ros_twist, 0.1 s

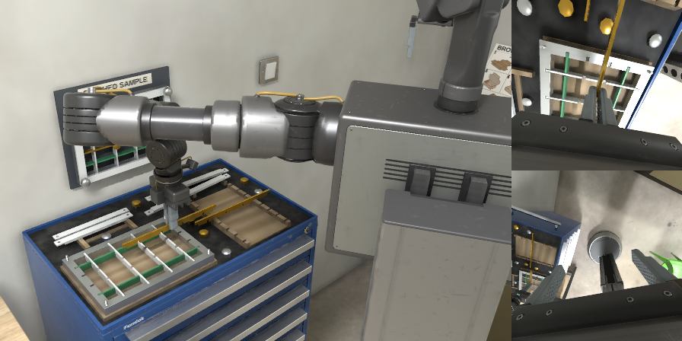R 488 12 497, 0 0 -100, 0 -100 0, 110. L 200 585 87, 0 -1 -100, -55 -83 1, 4. Base. Camera -797 114 850, 85 22 -49, 26 -96 3

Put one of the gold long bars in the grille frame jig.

right_twist: {linear: {x: 0.000, y: 0.000, z: 0.000}, angular: {x: 0.00, y: 0.00, z: 0.00}}
right_gripper: {position: 0.110}
left_twist: {linear: {x: -0.136, y: 0.145, z: -0.027}, angular: {x: 0.00, y: 0.00, z: 0.00}}
left_gripper: {position: 0.000}
cmd_vel: {linear: {x: 0.000, y: 0.000}, angular: {z: 0.00}}
